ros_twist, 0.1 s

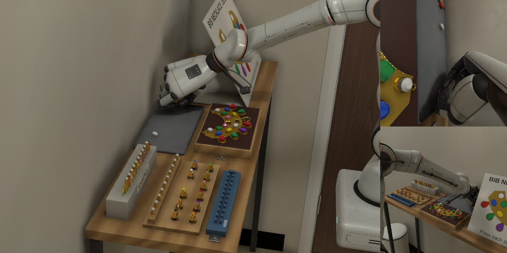R 695 -111 859, 40 -45 -80, 74 67 0, 0, tips 24 51 154, 26 81 156, 9 63 94, -14 59 84, -31 58 76. Base. Camera 338 1573 1685, 16 -87 -46, -98 -19 4

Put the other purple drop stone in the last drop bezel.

twist: {linear: {x: -0.018, y: 0.013, z: 0.001}, angular: {x: 0.01, y: 0.01, z: -0.27}}
gripper: {position: 0.000}
thumb: {thumb_x: 0.000, thumb_y: 0.000, thumb_z: 0.000}
index: {index_x: 0.000, index_y: 0.000, index_z: 0.000}
middle: {middle_x: 0.001, middle_y: 0.004, middle_z: 0.013}
ring: {ring_x: 0.000, ring_y: -0.008, ring_z: 0.013}
little: {little_x: 0.000, little_y: 0.000, little_z: 0.000}
cmd_vel: {linear: {x: 0.000, y: 0.000}, angular: {z: 0.00}}
